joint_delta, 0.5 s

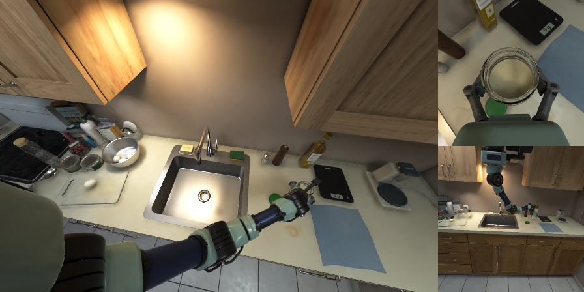R joints -33 29 64 14 -48 160, 546 402 127, 50 54 -68, 73 -68 0, 83. Torso joints 540. Base. Camera 187 74 825, -10 60 -79, 99 16 0

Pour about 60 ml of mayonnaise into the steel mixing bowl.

R497342810545332449475 B500500500
